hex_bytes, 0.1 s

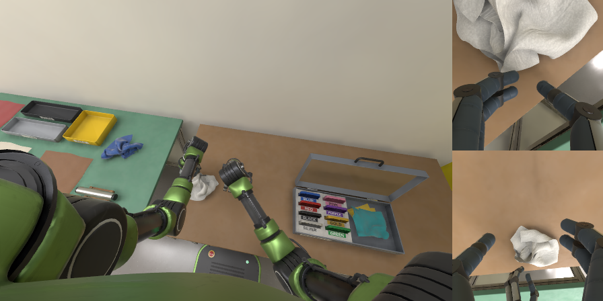R 20 822 350, -8 100 2, -23 0 -97, 85, tips 0 -52 145, 12 50 146, -12 50 147. L -188 921 432, 2 100 2, -90 3 -43, 23, tips 0 21 146, 12 -19 146, -12 -20 146. Base. Camera 1825, 0 85 53, 100 0 0

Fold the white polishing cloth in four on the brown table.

80080080080080080053C80080080080080080080080080080B7F78277F1810741CF9800800800800800800800800800800800800
